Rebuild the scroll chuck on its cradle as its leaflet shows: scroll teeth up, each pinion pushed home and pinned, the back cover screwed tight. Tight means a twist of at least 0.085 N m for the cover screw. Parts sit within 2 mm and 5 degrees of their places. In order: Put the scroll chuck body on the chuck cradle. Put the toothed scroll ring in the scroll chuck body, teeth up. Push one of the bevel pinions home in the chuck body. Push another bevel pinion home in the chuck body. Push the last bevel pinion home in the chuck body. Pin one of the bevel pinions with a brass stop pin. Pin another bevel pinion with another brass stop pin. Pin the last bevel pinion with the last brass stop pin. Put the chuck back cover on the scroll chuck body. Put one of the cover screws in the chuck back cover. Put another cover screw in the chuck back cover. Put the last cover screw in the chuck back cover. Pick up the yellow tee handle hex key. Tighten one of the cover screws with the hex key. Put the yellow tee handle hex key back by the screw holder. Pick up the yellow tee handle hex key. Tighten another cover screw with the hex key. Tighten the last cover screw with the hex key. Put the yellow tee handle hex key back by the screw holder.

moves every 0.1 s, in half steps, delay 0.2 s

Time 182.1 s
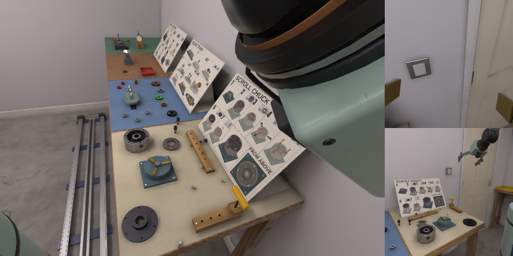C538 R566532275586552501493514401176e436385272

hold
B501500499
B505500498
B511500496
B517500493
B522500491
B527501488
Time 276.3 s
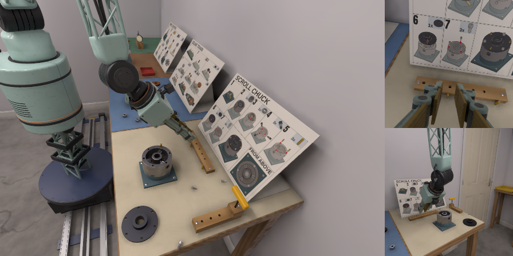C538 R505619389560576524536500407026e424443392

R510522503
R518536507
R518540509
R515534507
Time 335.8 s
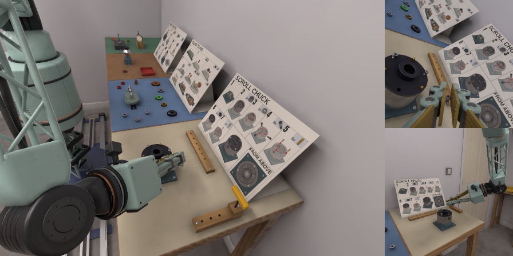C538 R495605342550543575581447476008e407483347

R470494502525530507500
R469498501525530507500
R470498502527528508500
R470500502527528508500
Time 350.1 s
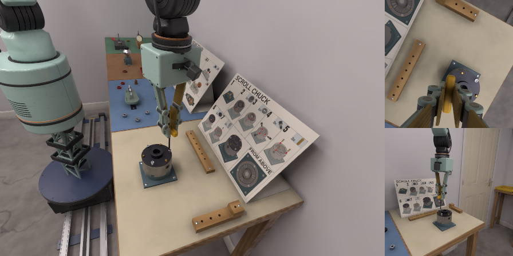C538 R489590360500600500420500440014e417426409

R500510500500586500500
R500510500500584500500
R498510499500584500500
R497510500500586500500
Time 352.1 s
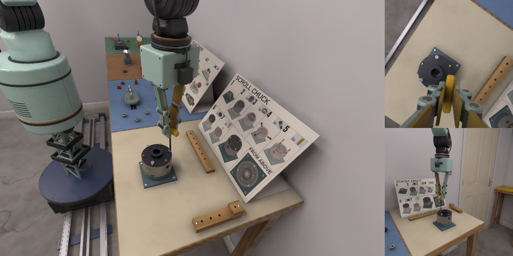C538 R489590360500600500573500568014e417426409

R500508500500586500500
R500508500500586500500
R500508500500584500500
R500508500500584500500
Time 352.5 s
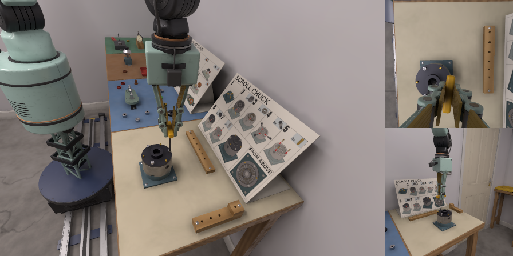C538 R489591360500600500599500514014e417426409

R500508500500586500500
R498508499500586500500
R498508499500586500500
R498508499502584501500
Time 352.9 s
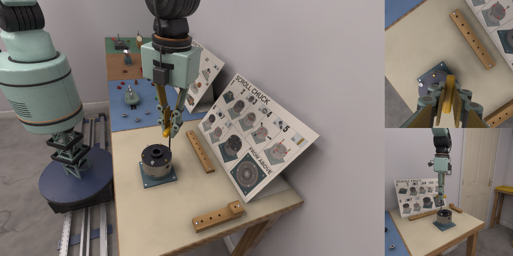C538 R490591360501600500589499455014e417426409

R500508500500586503500
R499508502499586502500
R499508502499586502500
R497508500500584500500
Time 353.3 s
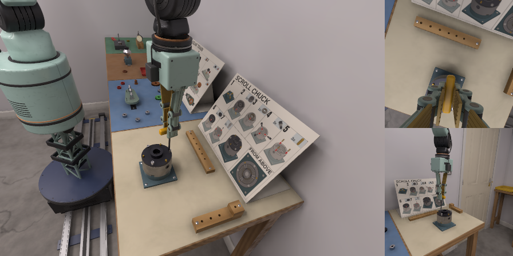C538 R490591360500600500547500412014e417426409

R498508499502584501500
R498508499500586500500
R497508500500580500500
R499508502500552500500
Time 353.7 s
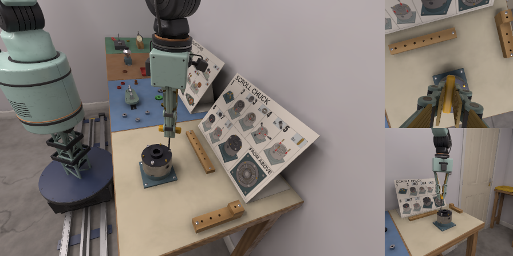C538 R490591360500600500489500401014e417426409

hold
R500508500
hold
hold
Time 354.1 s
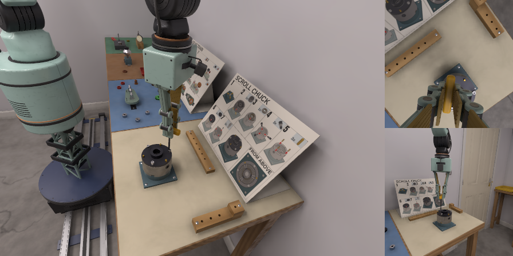C538 R490591360500600500460500409014e417426409

R499500502500488500500
R500494500500470500500
R500494500500446500500
R500496500500426500500
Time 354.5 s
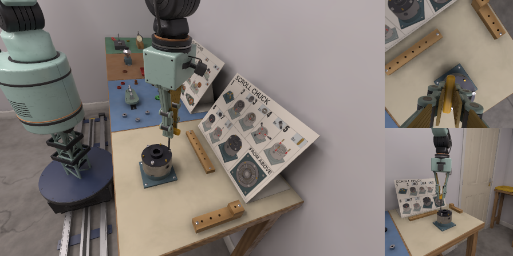C538 R489591360500600500465500406014e417426409

R500500500502418501500
R500500500500416500500
R500500500500416500500
R500500500500416500500
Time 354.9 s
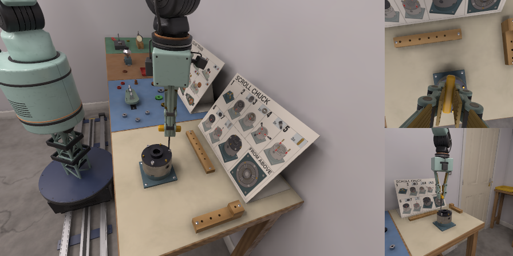C538 R489590360500600500516500401014e417426409

R500500500500416500500
R500500500500414500500
R500500500500414500500
R500500500500414500500
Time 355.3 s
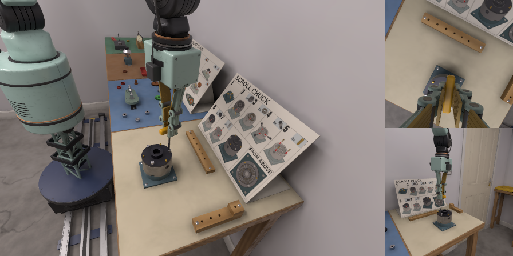C538 R489590360500600500570500429014e417426409

R500500500500416500500
R500500500500416500500
R500500500500416500500
R500500500500414500500
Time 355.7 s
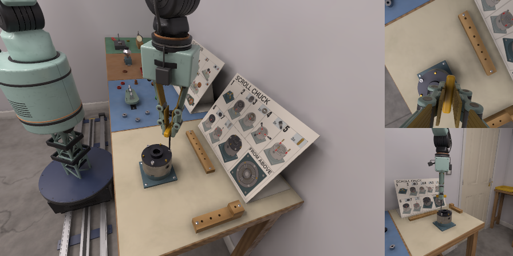C538 R489590360500600500598500483014e417426409

R500500500499414502500
R500500500499414502500
R500500500500416500500
R498500499500416500500
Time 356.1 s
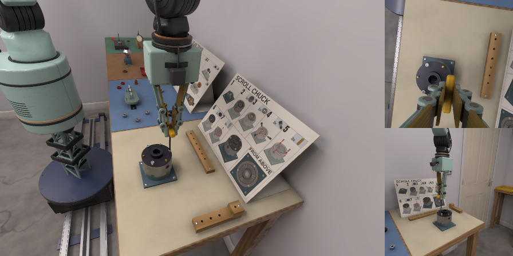C538 R489590360500600500590500543014e417426409

R498500499500414500500
R500500500500414500500
R500500500500416500500
R500498500500416500500
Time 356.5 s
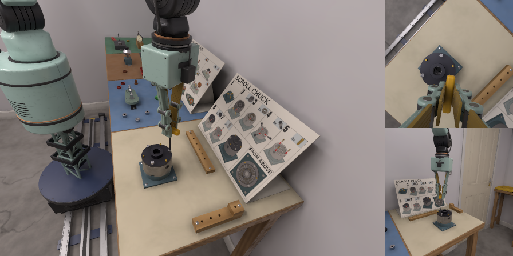C538 R489590360500600500549500587014e417426409

R500500500500414500500
R500500500500414500500
R500500500500414500500
R500500500500416500500
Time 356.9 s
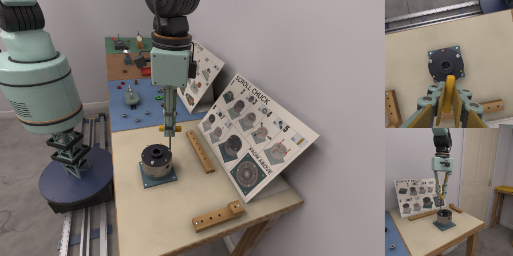C538 R489590360500600500489500599014e417426409

R500500500500416500500
R500500500500414500500
R500500500500414500500
R500500500500416500500
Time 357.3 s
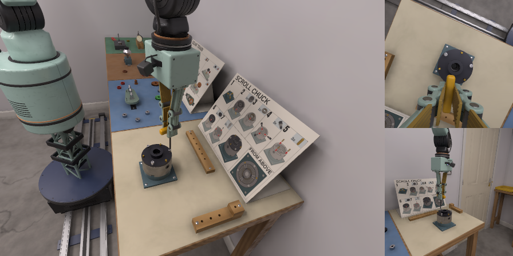C538 R489590360500600500434500575014e417426409

R500500500500416500500
R500500500500414500500
R500500500500414500500
R500500500500414500500
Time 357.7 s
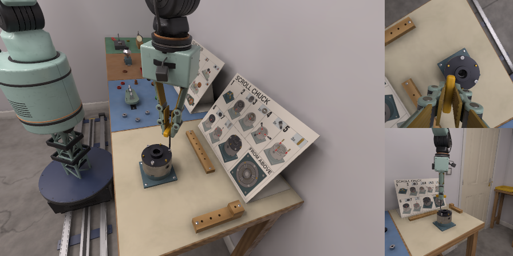C538 R489590360500600500403500523014e417426409

R500500500500414500500
R500500500500416500500
R502504501500438500500
R500510500500470500500
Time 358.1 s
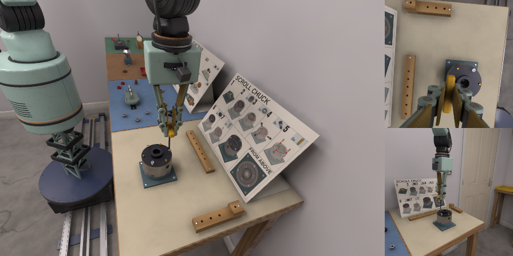C538 R489590360500600500408500462014e417426409

R500512500500514500500
R500508500500554500500
R500508500500578500500
R500508500500586500500
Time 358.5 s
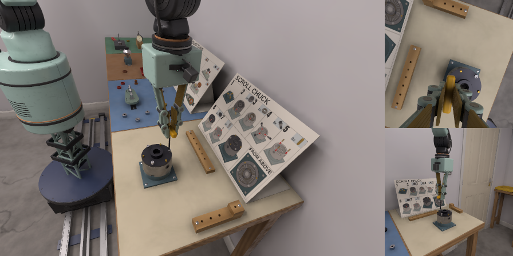C538 R489591360500600500412500452014e417426409

R500508500500586500500
R500508500500586500500
R500508500500586500500
R498508499500588500500
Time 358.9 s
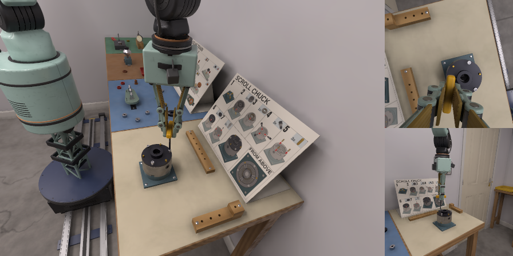C538 R490591360500600500400500510014e417426409

R498508499500588500500
R499506502500586500500
R499506502499586502500
R499506502499586502500
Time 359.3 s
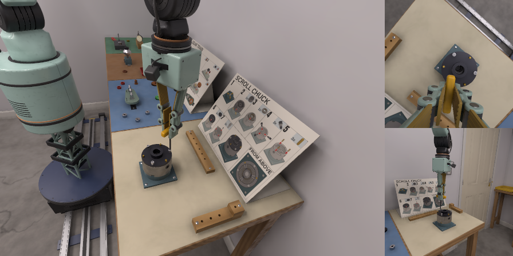C538 R489591360501600500424500565014e417426408

R500506500500586500500
R498506499501588498500
R500506500500588500500
R500506500500586500500
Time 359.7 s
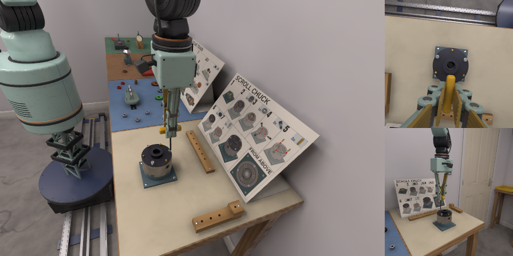C538 R489591360500600499475501597014e417426409

R500506500502586501500
R500506500500586500500
R500506500500588500500
R499506502500588500500
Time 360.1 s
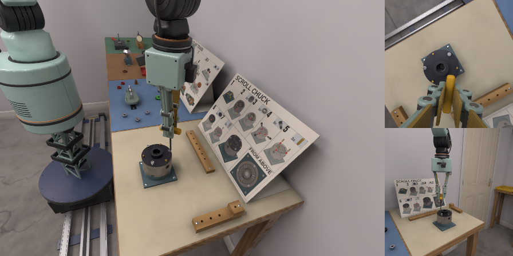C538 R489591360500600500535500594014e417426409

R500506500500586500500
R498506499500586500500
R500506500502586501500
R500506500500588500500
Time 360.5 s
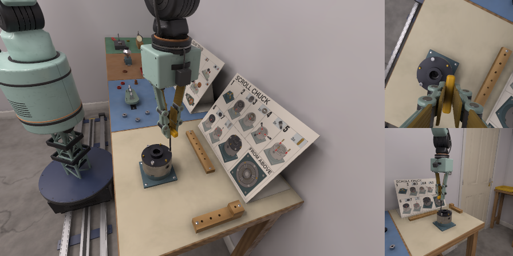C538 R489591360500600500583500556014e417426409

R499506502500586500500
R500506500500586500500
R498506499500586500500
R498506499500588500500
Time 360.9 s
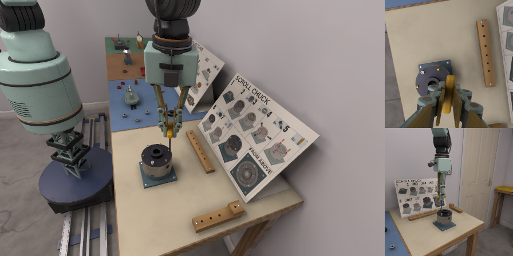C538 R490591360500600499600500499014e418426409

R498506499500588500500
R500506500500588500500
R500506500500586500500
R498506499500586500500
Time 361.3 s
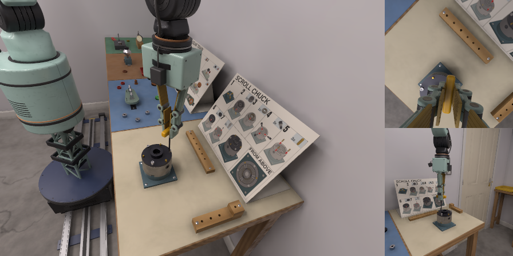C538 R490591360500600500581500441014e418426409

R498506499500586500500
R498506499500586500500
R500506500500586500500
R499506502500588500500
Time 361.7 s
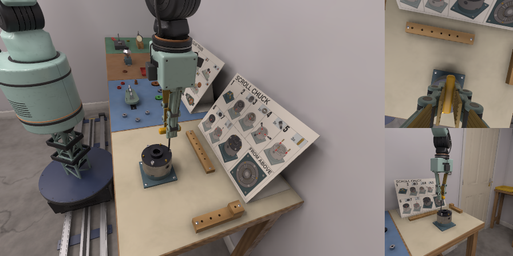C538 R490591360500600500533500405014e418426409

R497506500500588500500
R497506500500580500500
R498506499502550501500
hold
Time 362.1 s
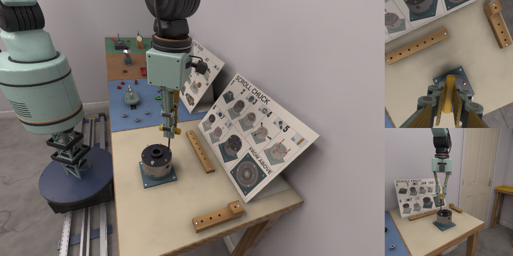C538 R490591360500600499472499404014e417426409

hold
R499506502
R499504502500498500500
R500498500500486500500
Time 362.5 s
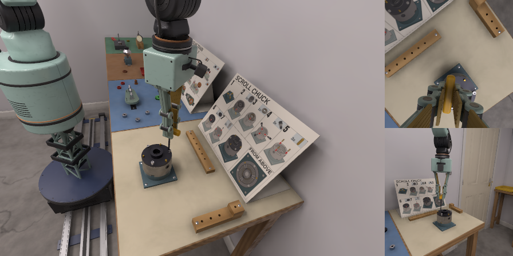C538 R490591360500600500459500409014e418427409

R500494500500470500500
R500492500500446500500
R500496500500426500500
R500500500500416500500
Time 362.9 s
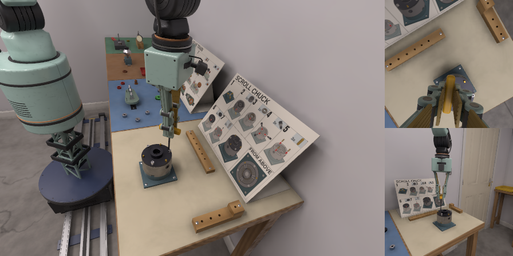C538 R490590360500600500473500404014e417426409

R500500500502414501500
R500500500500414500500
R500500500500414500500
R499500502500416500500
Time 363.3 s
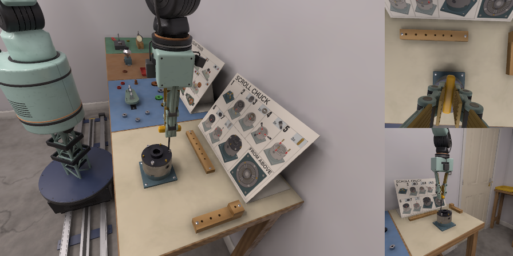C538 R490590360500600500533500406014e417426409

R500500500500416500500
R500500500500416500500
R500500500500414500500
R500500500500414500500
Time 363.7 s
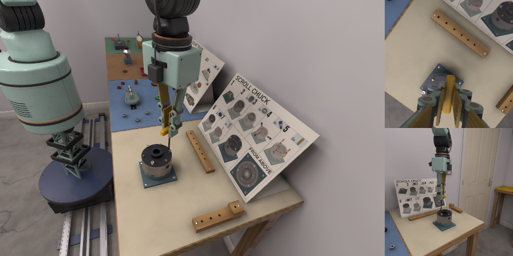C538 R490590360500600500581500442014e417426409

R500500500500414500500
R500500500500416500500
R500500500500416500500
R500500500499414502500
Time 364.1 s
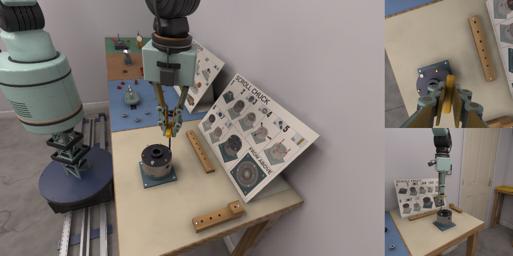C538 R490590360500600500600500500014e417426409

R500500500499414502500
R500500500500416500500
R498500499500416500500
R498500499500414500500
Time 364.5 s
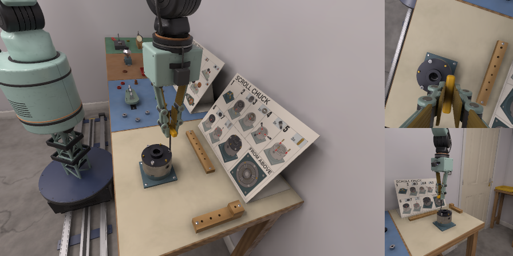C538 R490590360500600500582500558014e417426409

R500498500500414500500
R500498500500416500500
R500500500500416500500
R500502500500414500500
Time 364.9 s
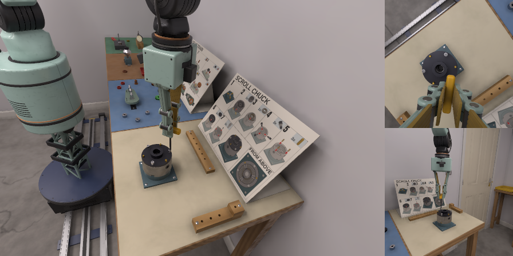C538 R489590360500600500533500594014e417426409

R500500500500414500500
R500500500500416500500
R500500500500416500500
R500500500500414500500
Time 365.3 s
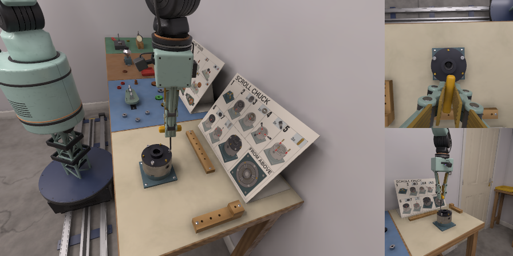C538 R489590360500600500472500596014e417426409

R500500500500414500500
R500498500500414500500
R500500500500416500500
R500500500500416500500
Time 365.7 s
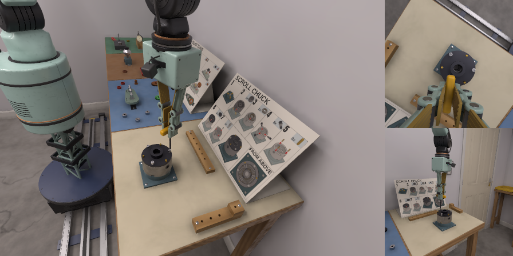C538 R489590360500600500422500563014e417426409

R500500500500414500500
R500500500500414500500
R500500500500414500500
R500500500500416500500
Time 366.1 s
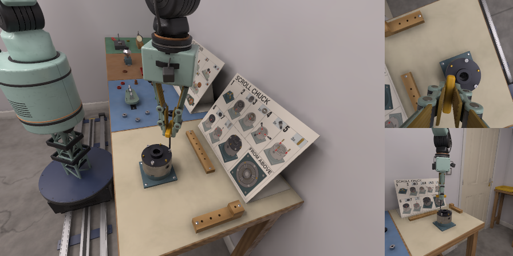C538 R489590360500600500400500506014e417426409

R500500500500416500500
R500504500500440500500
R500512500500474500500
R500512500500518500500
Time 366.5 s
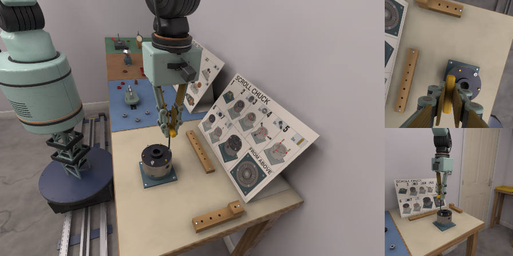C538 R489590360500600500415500448014e417426409

R500506500500556500500
R500506500500580500500
R500506500500586500500
R500506500500586500500
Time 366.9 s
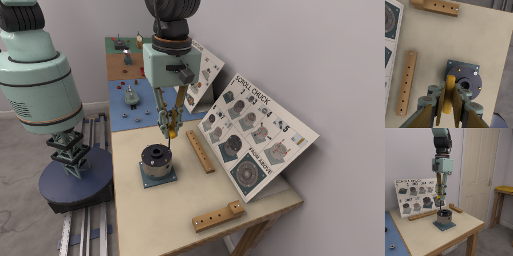C538 R489591360500600500406500466014e418426409

R500506500500586500500
R500506500500586500500
R500506500500586500500
R500506500500588500500
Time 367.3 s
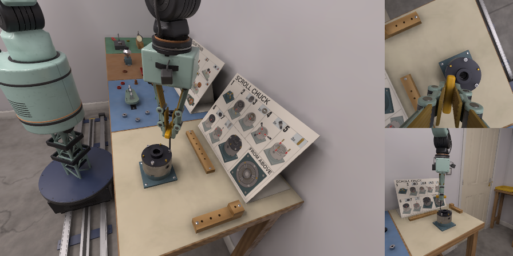C538 R489591360500600500403500526014e418427409

R500506500500588500500
R500506500500586500500
R500506500500586500500
R500506500500586500500
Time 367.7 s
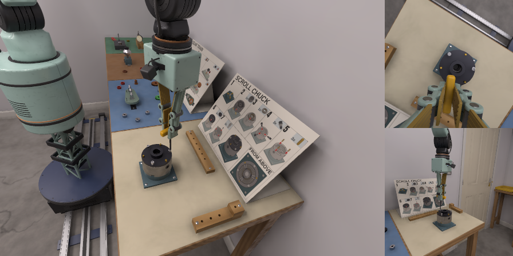C538 R489591360500600500436500577014e418427408

R500506500500586500500
R500506500500586500500
R500506500500588500500
R500506500500588500500
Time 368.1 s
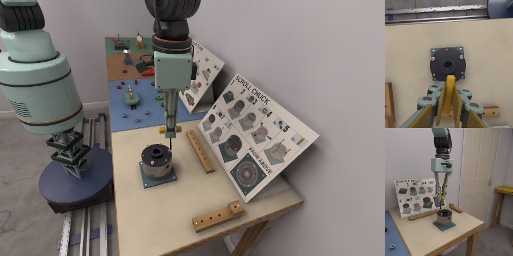C538 R489591360500600500491500600014e418427408

R500506500500586500500
R500506500500586500500
R500506500499586502500
R500506500499588502500
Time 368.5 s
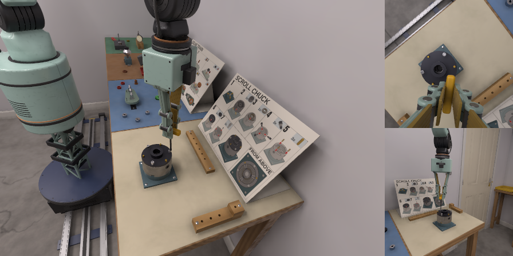C538 R490591360500600500550500586014e417426408

R500506500500588500500
R500506500500586500500
R498506499500586500500
R500506500500586500500
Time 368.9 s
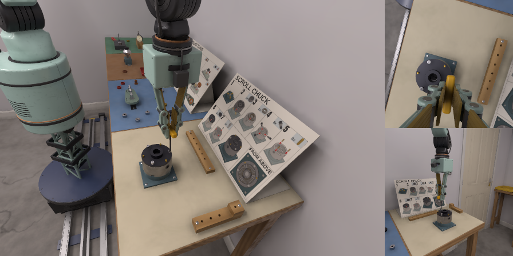C538 R490591360500600500591500541014e418427409

R499506502500586500500
R500506500500588500500
R500506500500588500500
R498506499500586500500
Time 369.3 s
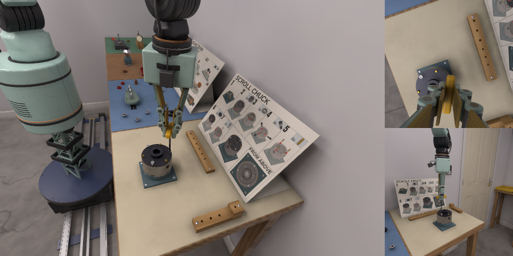C538 R490591360500600500598500482014e418426409

R498506499501586498500
R498506499500586500500
R500506500500586500500
R500506500500586500500
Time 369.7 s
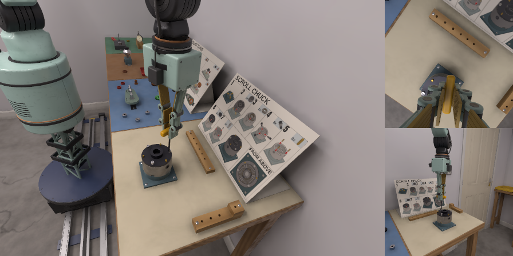C538 R490591360501600500570499429014e418426409

R500506500500588500500
R500504500501588498500
R500504500500586500500
R500504500500586500500
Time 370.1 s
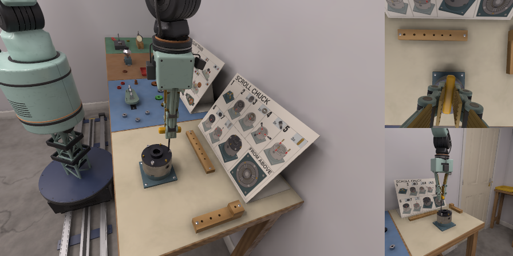C538 R490591360500600500516500401014e418427409

R500506500500576500500
R500504500501546498500
hold
hold
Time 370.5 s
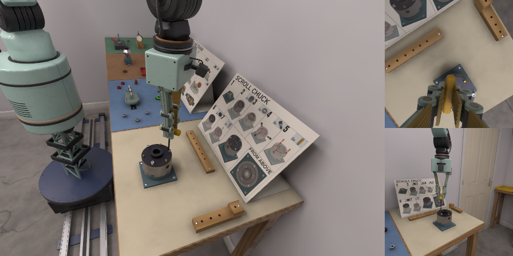C538 R490591360500600500462499408014e418427409

R500498500500488500500
R500492500500472500500
R500490500500446500500
R500494500500426500500
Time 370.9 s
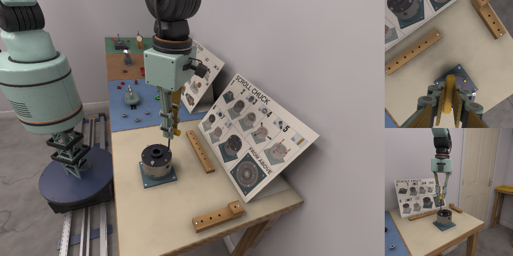C538 R490591360500600500465500406014e418427409

R500500500500416500500
R499502502500416500500
R499500502500416500500
R500500500500416500500
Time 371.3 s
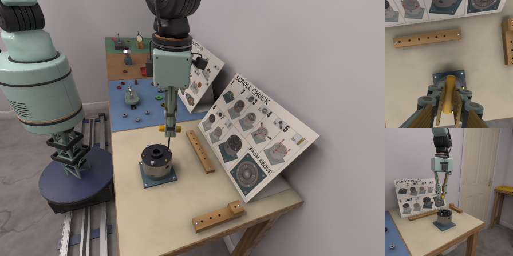C538 R490590360500600500517500401014e417426409

R500500500500414500500
R500500500500414500500
R500500500500416500500
R500500500499416502500
